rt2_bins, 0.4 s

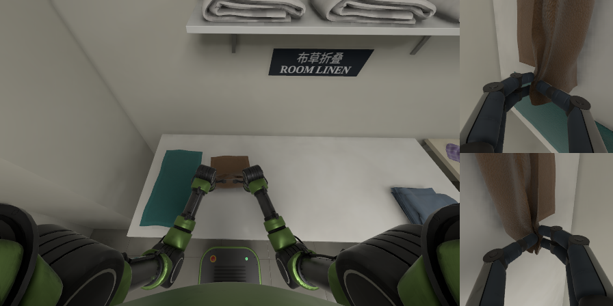R 529 -101 952, 66 -1 -75, 75 -1 66, 0, tips 0 -7 141, 12 11 145, -12 10 145. L 530 104 952, 66 0 -75, -75 1 -66, 1, tips 0 8 140, 12 -11 145, -12 -10 144. Base. Head 0 55. Camera 105 0 1802, 57 0 -82, 0 -100 0

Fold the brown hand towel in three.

0 95 129 106 128 125 130 255 128 128 128 128 128 128 128 128 128 95 128 106 128 124 128 255 128 128 128 128 128 128 128 128 128 128 128 128 128 128
